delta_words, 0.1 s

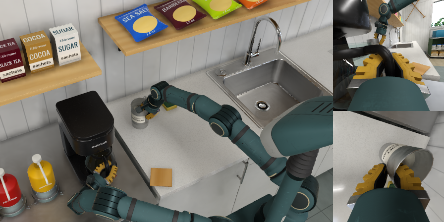R -18 1315 1297, -29 93 23, -73 -37 58, 3. L -150 1337 1009, 60 -28 74, 80 26 -55, 0. Camera 1462, 4 71 71, 100 -5 0

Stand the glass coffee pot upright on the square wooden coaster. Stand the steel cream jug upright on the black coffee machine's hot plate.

R right 12 up 29 near 15 ccw 7 close 3 L right 30 up 3 near 26 tipleft 1 open 1
